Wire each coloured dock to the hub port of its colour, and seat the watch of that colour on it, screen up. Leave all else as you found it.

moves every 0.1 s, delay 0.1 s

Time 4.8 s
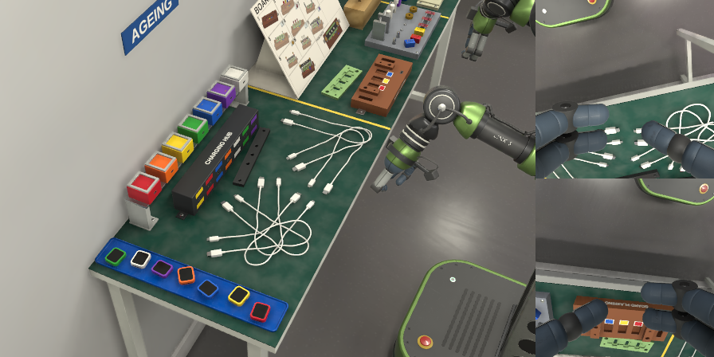C545 R637773642480598504480500402025t500478630i512521631m488521631e715733576 L567773517486598514428500431025t500522630i512479631m488479631e664734485

hold
B502501500
B507506501
B515512501
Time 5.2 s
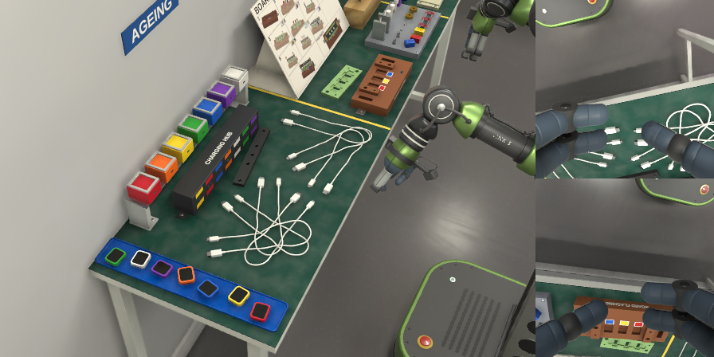C545 R636773642480598504480500402025t500478630i512521631m488521631e714733576 L567773517486598514428500431025t500522630i512479631m488479631e663734485

B524518502
B531524502
B538530503
B543534503
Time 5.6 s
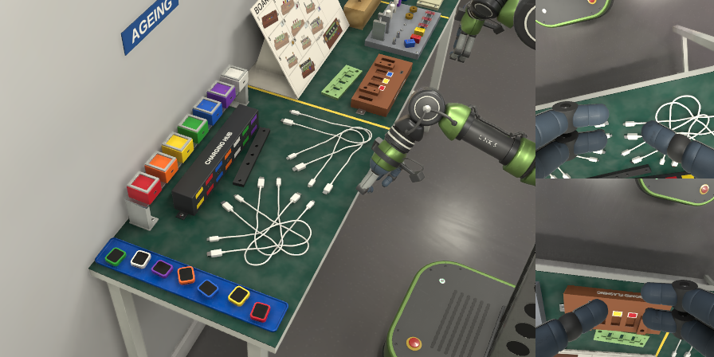C545 R622773640480598504480500402025t500478630i512521631m488521631e698734574 L554773514486598514428500430025t500522630i512479631m488479631e647734482

B548537504
B551540504
B554542505
B555543505
